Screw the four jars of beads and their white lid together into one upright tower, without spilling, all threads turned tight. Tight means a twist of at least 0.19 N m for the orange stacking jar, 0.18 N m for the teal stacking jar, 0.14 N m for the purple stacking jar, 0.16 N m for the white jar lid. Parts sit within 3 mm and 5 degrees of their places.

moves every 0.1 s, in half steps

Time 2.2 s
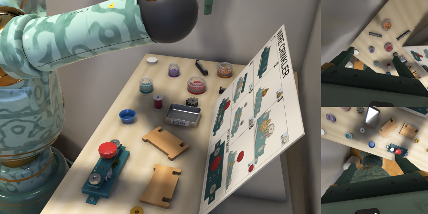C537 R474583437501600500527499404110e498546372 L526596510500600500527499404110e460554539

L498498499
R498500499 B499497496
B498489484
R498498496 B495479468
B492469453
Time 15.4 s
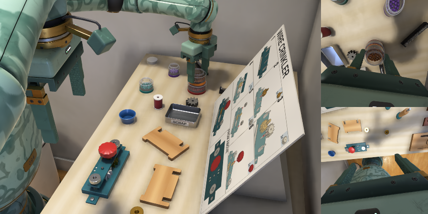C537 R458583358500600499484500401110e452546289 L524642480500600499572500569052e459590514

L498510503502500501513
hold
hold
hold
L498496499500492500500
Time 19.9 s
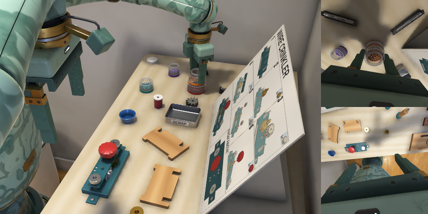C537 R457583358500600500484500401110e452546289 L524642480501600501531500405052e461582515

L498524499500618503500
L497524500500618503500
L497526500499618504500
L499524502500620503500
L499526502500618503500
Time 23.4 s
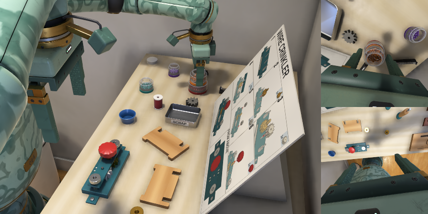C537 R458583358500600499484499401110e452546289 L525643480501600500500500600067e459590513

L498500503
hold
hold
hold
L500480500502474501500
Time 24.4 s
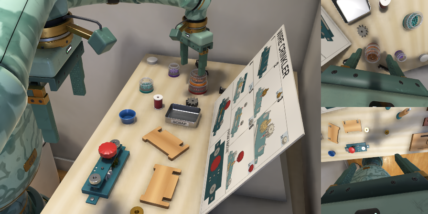C537 R458583358500600499484499401110e452546289 L518632476501600500435500576070e458583517

L401494459499396502500
L395498482500396503500
L397500516500394503500
L403502541499396502500
L415512551499394502500
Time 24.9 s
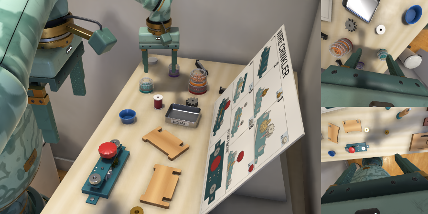C537 R458583358500600499484500401110e452546289 L495631473501600501400501502070e442576527

L435520545499400502500
L461530528500410503500
L484534511500428503500
L497524500500460500500
L498510499500484500500
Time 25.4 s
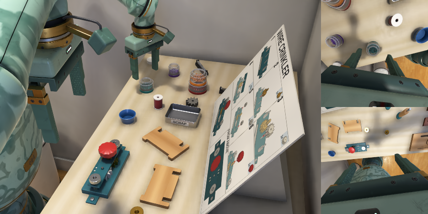C537 R458583358500600499484499401110e452546289 L484638481500600500428500430070e432572530

hold
hold
L496520505
L494540508
L495548506
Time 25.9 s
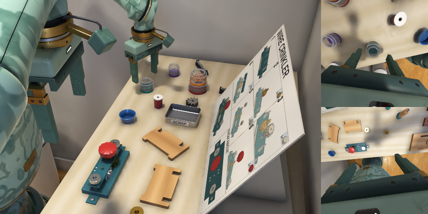C537 R458583358500600499484499401110e452546289 L483643481499600500429500429070e432573530

L498542503498502499492
L499532502
L498522499
L500510500
hold
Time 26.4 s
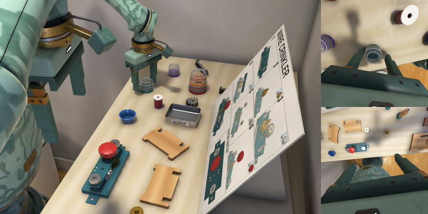C537 R458583358500600499484499401110e452546289 L483650482500600500428500430062e433574530

hold
L498500499
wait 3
L500500500
L503502500501500498460
L503502500501500498460
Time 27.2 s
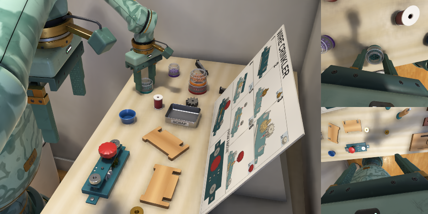C537 R458583358500600499484499401110e452546289 L483651482500600500429500430045e433574530

L501500498500500500460
L500500500500498500490
L500498500500498500490
L500482500500500500490
L500462500500496500500
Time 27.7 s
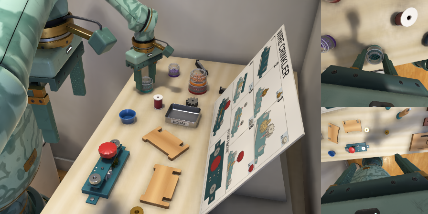C537 R458583358500600499484499401110e452546289 L484648482500600500429500430045e433574530

L500440500500472500500
L508428499500442500500
L534426498502416501500
L564432499502398501500
L587452499502390501500e566516477
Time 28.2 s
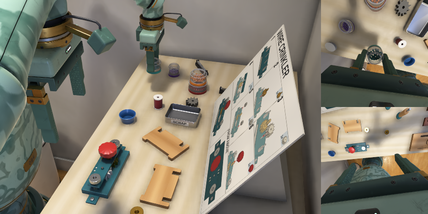C537 R458583358500600499484499401110e452546289 L492631481500600500487500401045e436573529

L601470497501388498500
L605478498501388498500
L604480497501388498500
L594482497502388497500
L578486497502392497500
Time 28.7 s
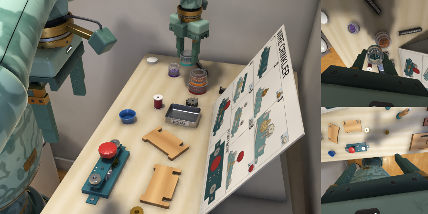C537 R458583358500600499484499401110e452546289 L518626481499600500577501436045e455576520

L556490500502404497500
L538492499501424498500
L520496500500456497500
L507498501
L500500500501498498500
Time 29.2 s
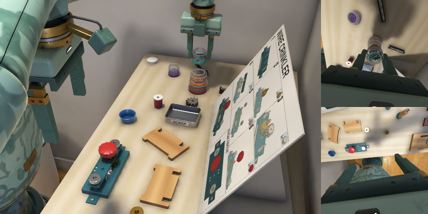C537 R458583358500600499484499401110e452546289 L525624481500600500597500476045e461575515

hold
hold
hold
L498500499
L498514496
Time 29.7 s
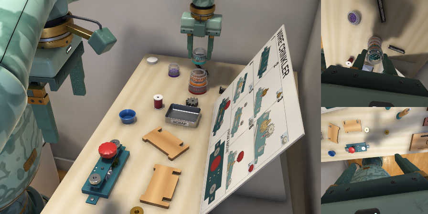C537 R458583358500600499484499401110e452546289 L525625480500600500597500476045e461575515

L496528495499500502500
L498534496
L498530499
L500522500
L500516500
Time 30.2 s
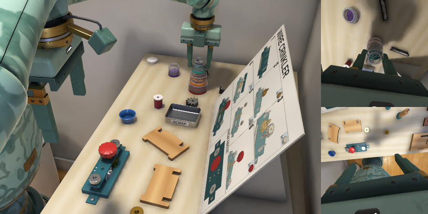C537 R458583358500600499484499401110e452546289 L525632480499600500597501476045e461578515

L498514499
L497512500
L499508502
L499510502500504500500
L500510500500526500500
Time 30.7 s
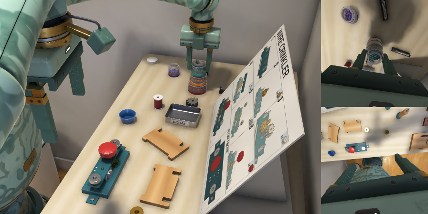C537 R457583358500600499484500401110e452546289 L524634480500600500596500473045e461579515

L500510500500554500500
L500510500500582500500
L500510500500602500500
L500510500500610503500
L498510499500614503500
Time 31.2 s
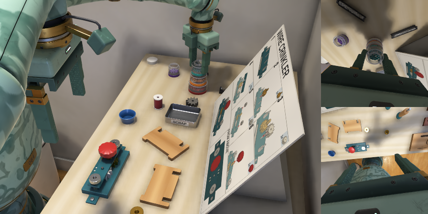C537 R457583358500600499484499401110e452546289 L525634480500600500548500412045e461581515

L498510499502614501500
L498508499500614500500
L498510499499614502500
L498510499499614502500
L498510499502614501500
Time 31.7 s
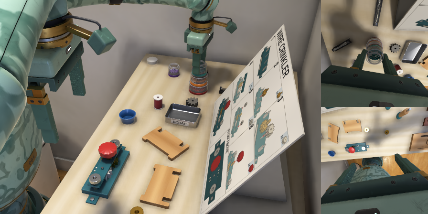C537 R458583358500600499484500401110e452546289 L525634480500600499451500413045e460584514

L498508499502614501500
L498510499500614503500
L498510499499614502500
L497510498499614502500
L497510498500616500500
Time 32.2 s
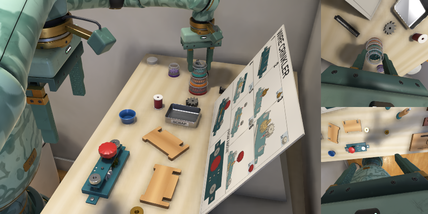C537 R458583358500600499484500401110e452546289 L525634480500600499401500485045e461587513

L497510500500614500500
L497510500500614500500
L497510500502614501500
L497510500502614501500
L496510502500614503500
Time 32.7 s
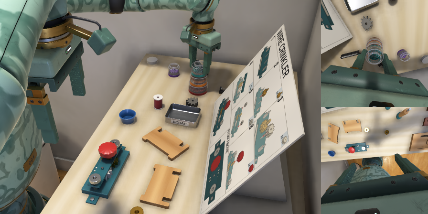C537 R458583358500600499484500401110e452546289 L525635479501600500442500582045e461590512

L496510502500612503500
L496510502499614502500
L499510502499616502500
L499510502502614501500
L499510502500612500500
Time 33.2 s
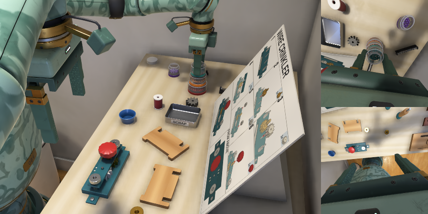C537 R457583358500600499484500401110e452546289 L525635480500600500529500596045e460594511

L499510502499602502500
L499510502500588503500
L499510502502554501500
hold
hold
